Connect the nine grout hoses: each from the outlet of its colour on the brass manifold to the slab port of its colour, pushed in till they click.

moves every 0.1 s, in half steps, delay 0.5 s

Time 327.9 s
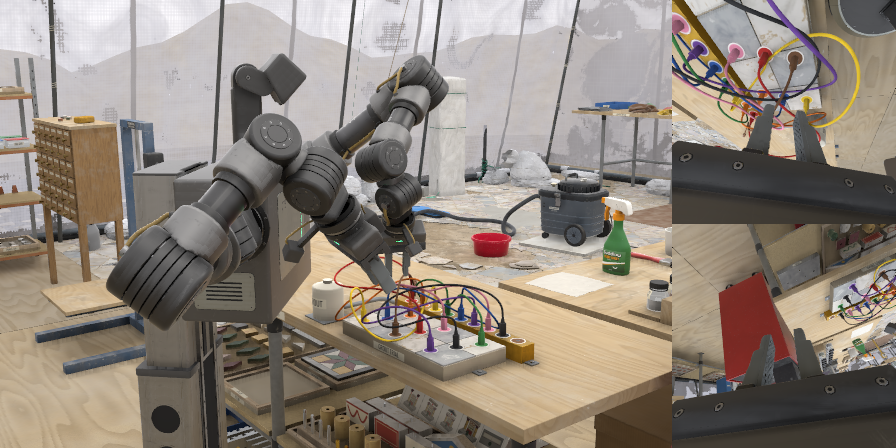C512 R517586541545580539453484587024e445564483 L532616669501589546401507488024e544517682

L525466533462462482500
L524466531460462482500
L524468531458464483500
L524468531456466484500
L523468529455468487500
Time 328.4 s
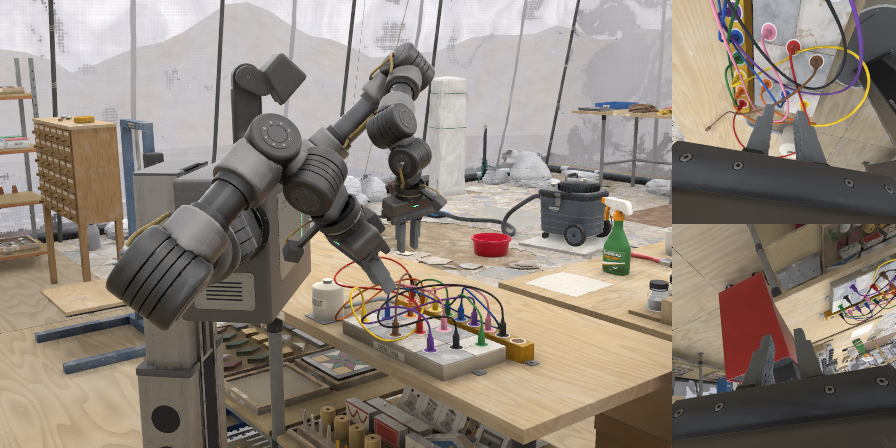C512 R517585541545580539453484587024e445564483 L538606680500597524415513449024e541510716

L525464528453470487500
L525464528452472490500
L526462530450472491500
L527460532451474493500
L526458535454476494500
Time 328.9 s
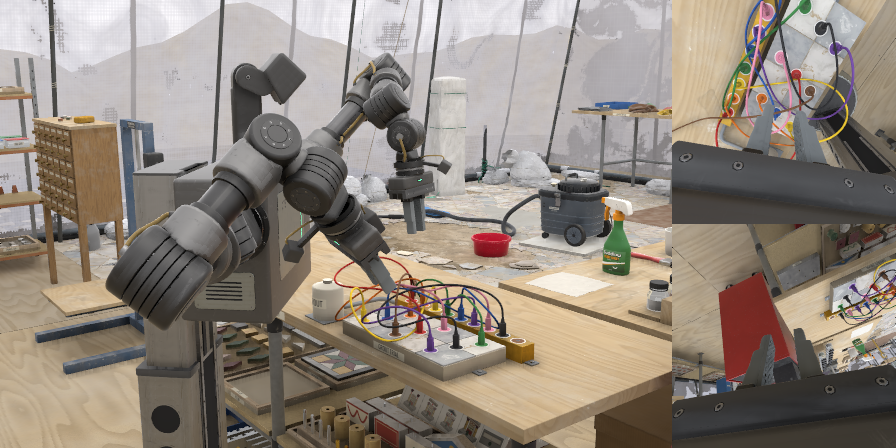C512 R517586541545580539453484587024e445564483 L545597688513598487438498422024e527518758

L521466528463482496500
L511482515480490498500
hold
hold
hold
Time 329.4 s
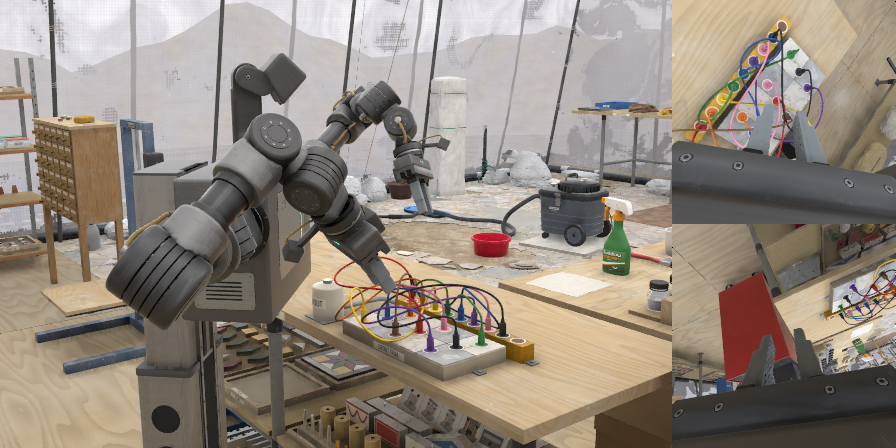C512 R517585541545580539453484587024e445564483 L551587695525585454455468416024e511541785

hold
B500500502
B500500508
B500500518
B500500528
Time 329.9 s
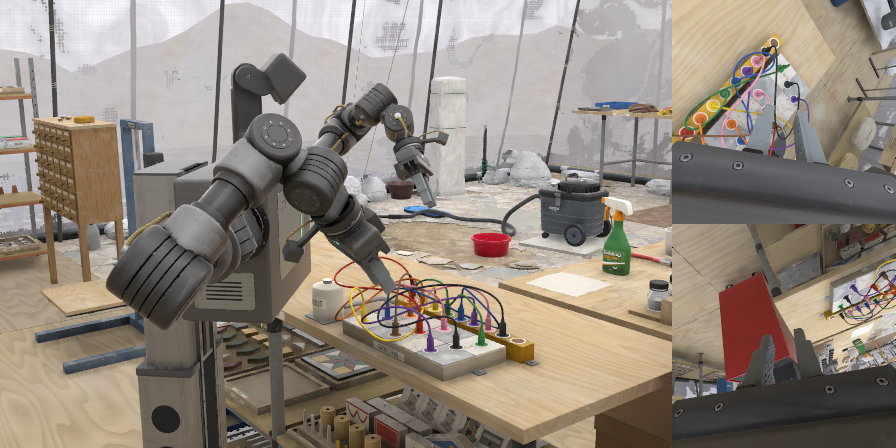C512 R517586541545580539453484587024e445564483 L552585697528580447459460418024e508547789

R501500502 L501500502 B500500538
R502500504 B500500546
B500500554
L499500503 B500500561
B500500568
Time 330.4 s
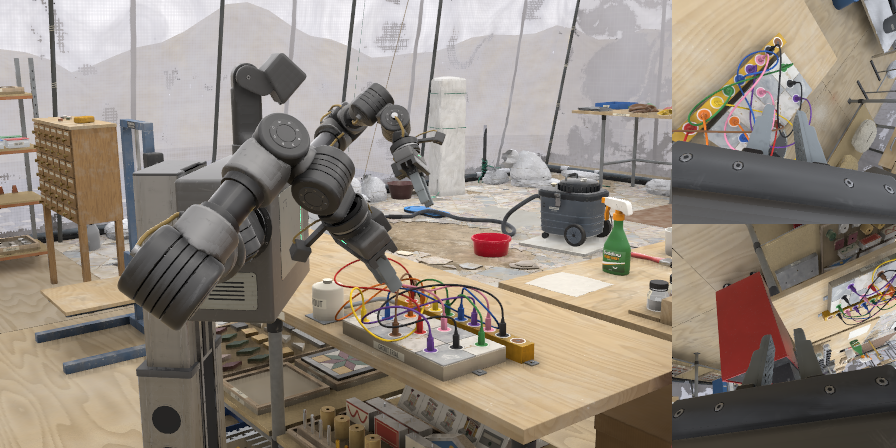C512 R521586544543580541450484585024e452564483 L550585702531580449463461416024e501547791

R501498502 B500500574
L498500501 B500500578
B500500581
R500500500 B500500584
B500500586
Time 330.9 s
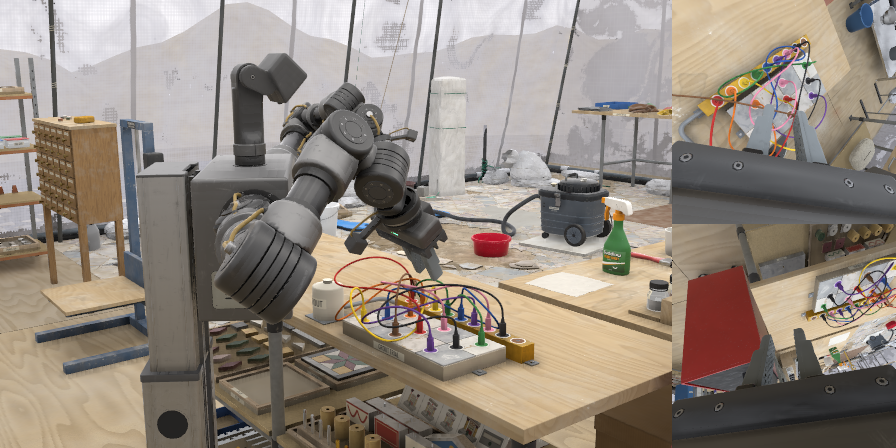C512 R538586560535580548435484575024e477564486 L538585720539580455478461411024e478547798

B500500584
B500500583
B500500581
B500500579
B500500574
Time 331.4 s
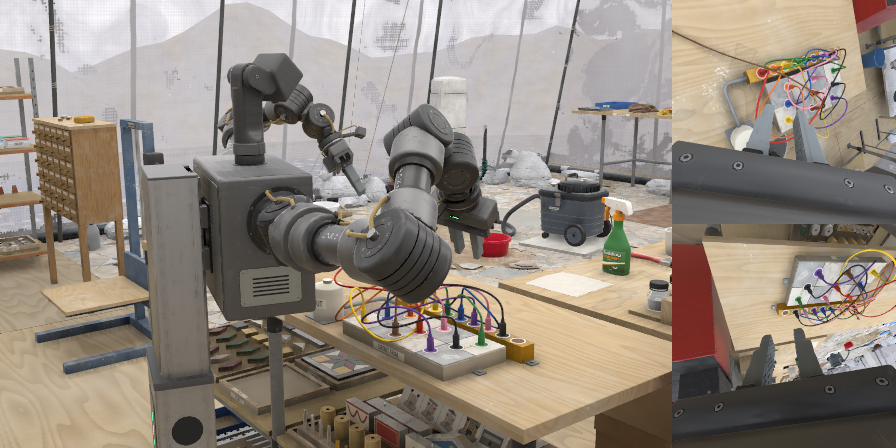C512 R560586594518580557415484550024e529564507 L509585746552580470507461408024e423547801

B500500568
R499500498 B500500561
B500500553
B500500545
L502500499 B500500536
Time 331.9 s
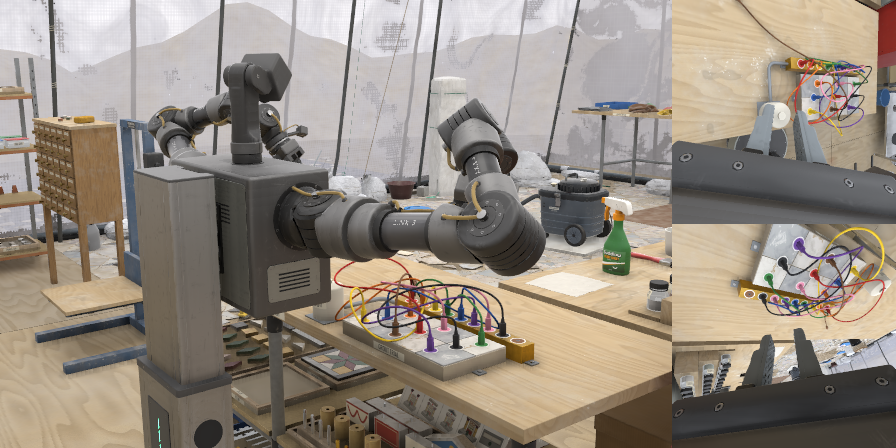C512 R569586630501580560404484524024e565564538 L477585761558580486533461414024e379547789

R501500497 B500500527
B500500518
R501500497 L502500499 B500500509
hold
hold
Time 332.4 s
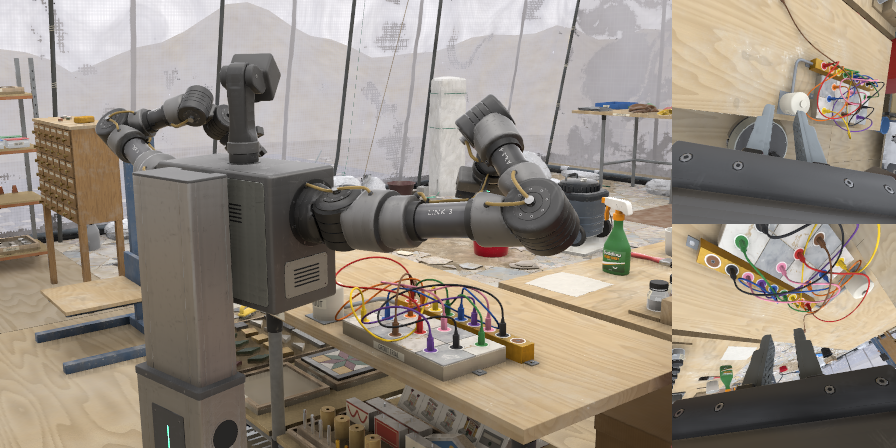C512 R570586652491580559402484506024e580564559 L456585765560580496548461422024e356547776

L502498499
hold
L500500500
hold
hold
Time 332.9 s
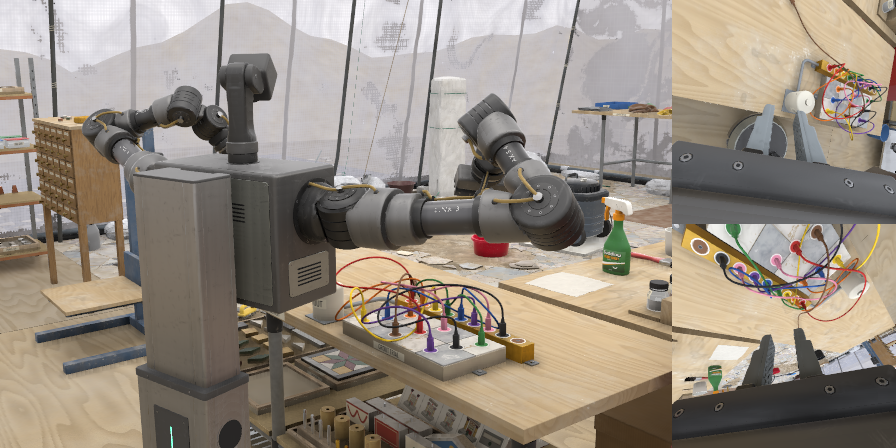C512 R569586658488580559401484502024e585564566 L450585765560580499551461424024e349547771

hold
R496512537502494495500
R490522574505484487500
R488532599508474479500
R490530602510466472500
R490530598512460467500
R489526592513458464500
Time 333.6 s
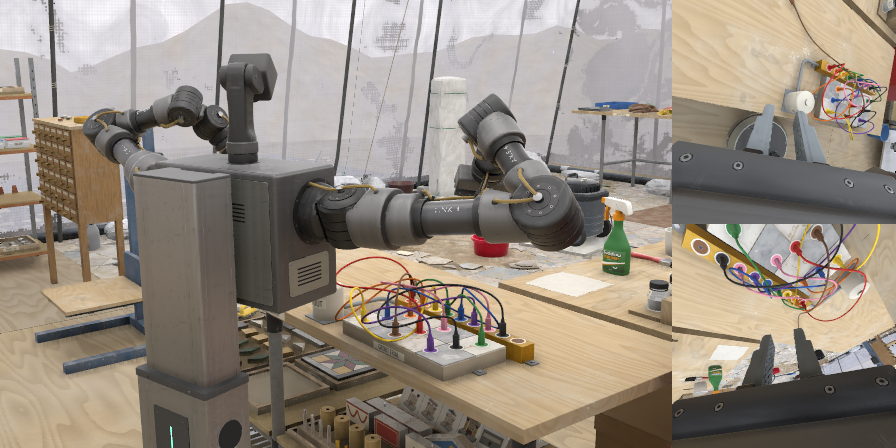C512 R569586658488580559401484502024e585564567 L451585765560580499551461424024e349547771

R490526587515458463500
R491526585515458463500
R492524582514458461500
R493524579514460461500e512506569
R492522577514460461500
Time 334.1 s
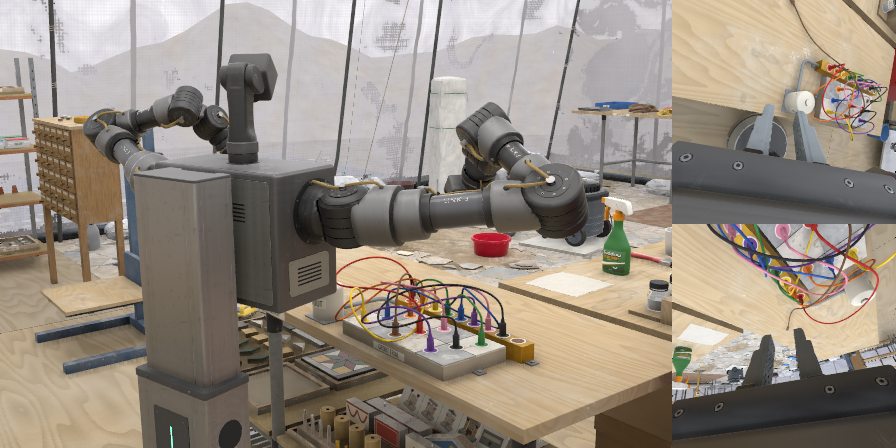C512 R567593680489578561403505477024e594562587 L451585765560580499551461424024e349547771

R493522575513460460500
R492520573513460460500
R492522573511460460500
R491522571511460460500
R493520570510462458500
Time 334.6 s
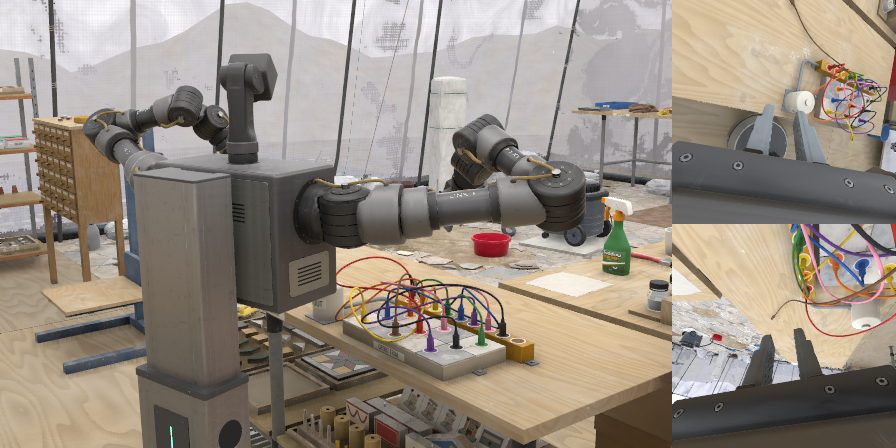C512 R565599700491575566423536448024e598564604 L451585765560580499551461424024e349547771

R493520570512462458500
R493520570512462458500
R493520569512462458500
R493520569512464458500
R493520569512464458500
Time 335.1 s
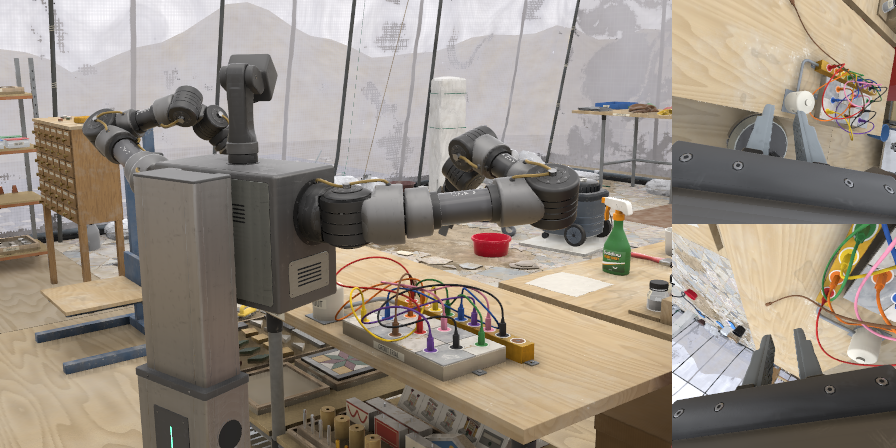C512 R563604716492572569456560433024e599567617 L451585765560580499551461424024e349547771

R491520569511464456500
R493520570510464457500e487512551
R491520571509466455500
R493522570511466454500
R491522569511466454500
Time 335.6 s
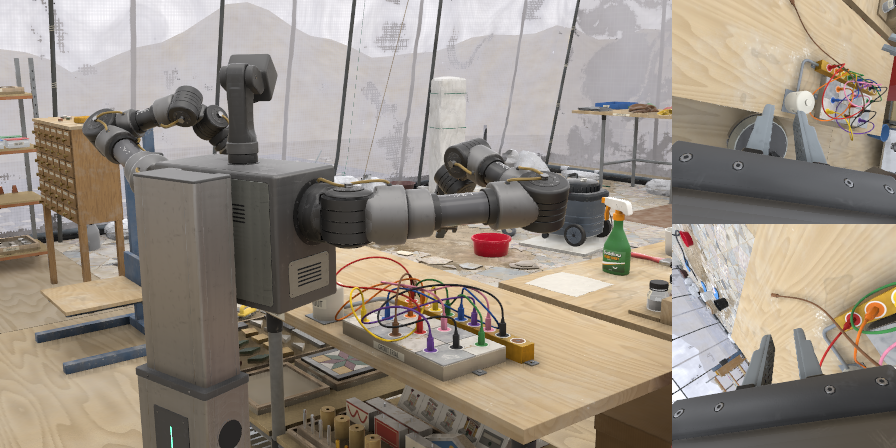C512 R562609735494567574506574433024e598573634 L451585765560580499551461424024e349547771

R493528570511466454500
R493530570511468454500
R493538570509468455500
R493542569509468455500
R493550564509468455500
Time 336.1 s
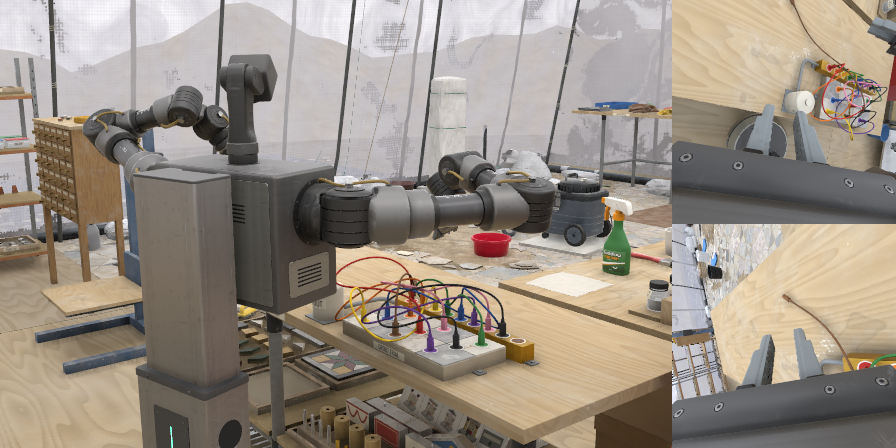C512 R560614752496563577552568447024e594577647 L451585765560580499551461424024e349547771

R494560561510468452500
R493566560510470452500
R494572557509472455500e470534541
R493578555509472455500e468530542
R493580555509474459500
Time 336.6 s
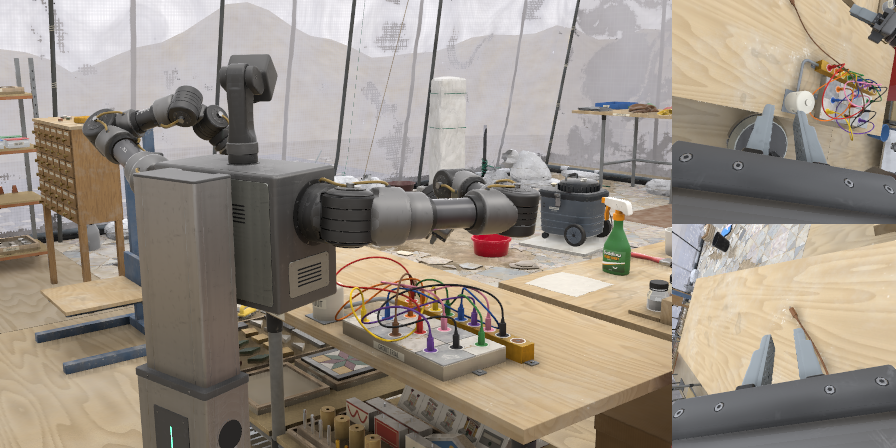C512 R558623769497559581585544471024e589583659 L451585765560580499551461424024e349547771

R494580551505482472500
R496568545
R497544528
R498518512502500499500
hold
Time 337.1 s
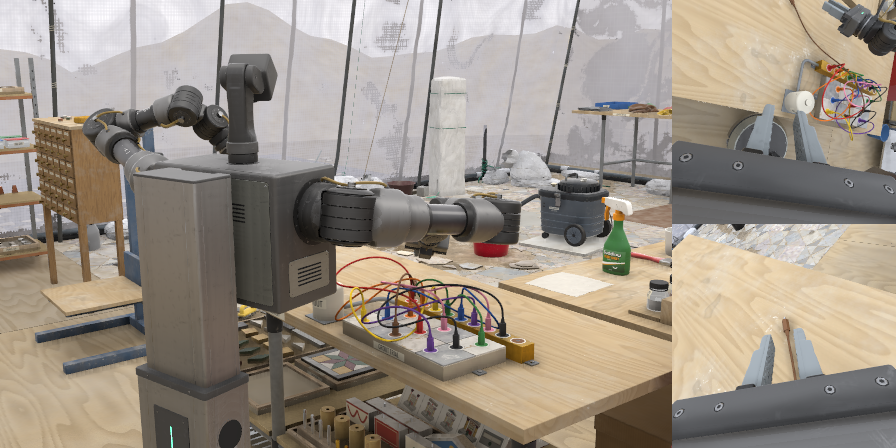C512 R557638782499555584599513493024e583589667 L451585765560580499551461424024e349547771

hold
hold
R497506523498506501500
R492514547498512501500
R486528563500516500500
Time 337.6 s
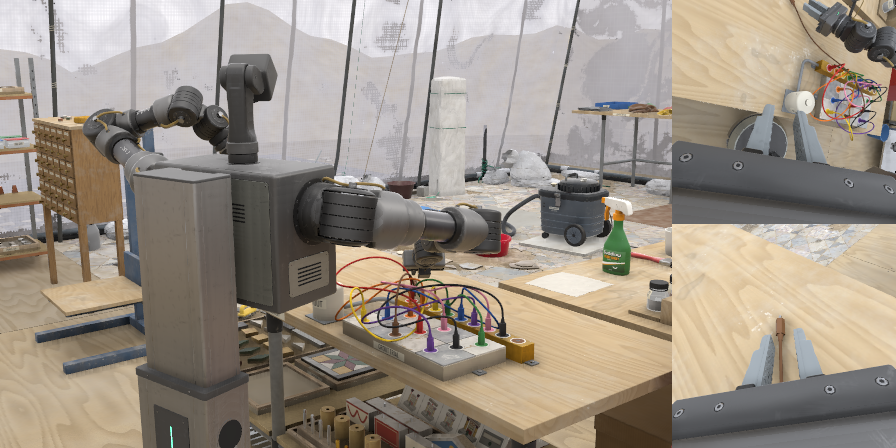C512 R556651791499553585600500502024e576596674 L451585765560580499551461424024e349547771

R486542558500516500500
R490542537500512500500
R498532516
R503520501
hold
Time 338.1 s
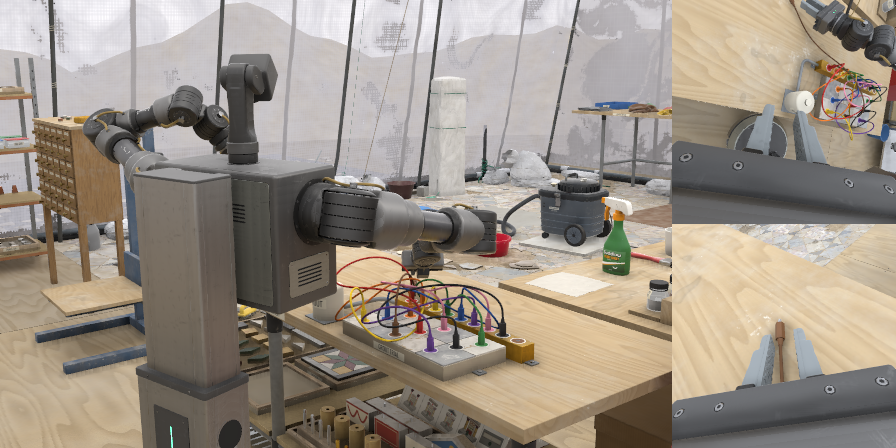C512 R555653797503553584600500497024e569598681 L451585765560580499551461424024e349547771

R499504498
hold
R500502500500500500476
hold
hold
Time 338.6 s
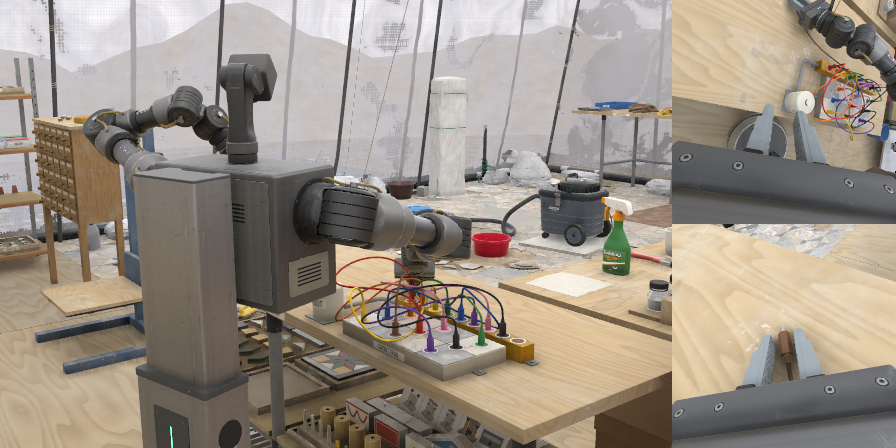C512 R554661803508553584600500490024e562603686 L451585765560580499551461424024e349547771

hold
hold
hold
R500490500
R500474500
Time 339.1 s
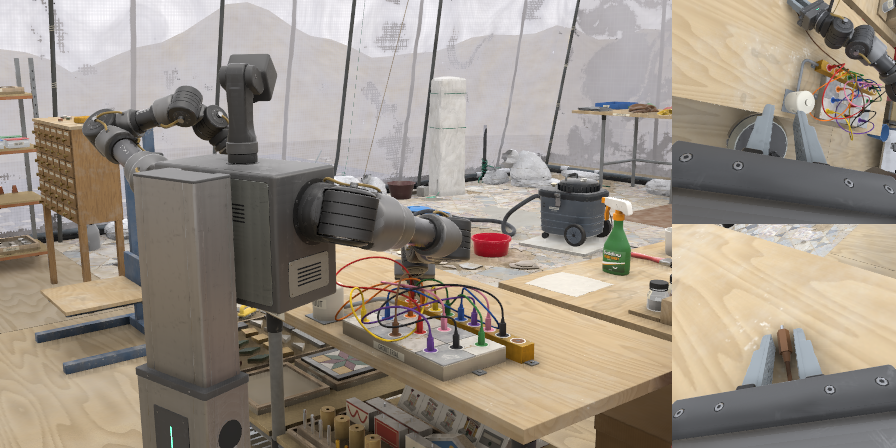C512 R554661803508553584600500490014e562603686 L451585765560580499551461424024e349547771

R500450500
R502430499
R500438500
R500462500
hold
hold
